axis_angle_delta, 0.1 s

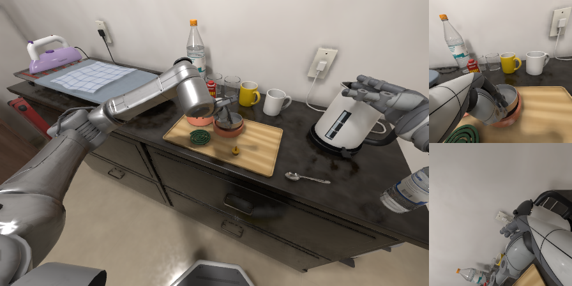R 515 -276 282, 65 76 4, 75 -63 -20, 104, tips 9 -10 133, 25 112 135, 7 113 135, -11 113 131. L 608 8 67, 8 -41 -91, -99 -12 -3, 0, tips 17 -43 134, 26 -57 135, 6 -57 135, -11 -46 60. Camera 134 8 462, 68 8 -73, 11 -99 0

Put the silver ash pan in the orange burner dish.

right position: 0.0 0.0 0.0; rotation: -0.60 -0.80 -0.01 0.1
left position: 0.0 0.1 -1.0; rotation: -0.14 -0.76 0.63 0.1; thumb: -0.2 -1.3 -0.5; index: -0.2 0.8 -0.3; middle: 0.0 0.6 -0.3; ring: 0.0 0.1 0.0
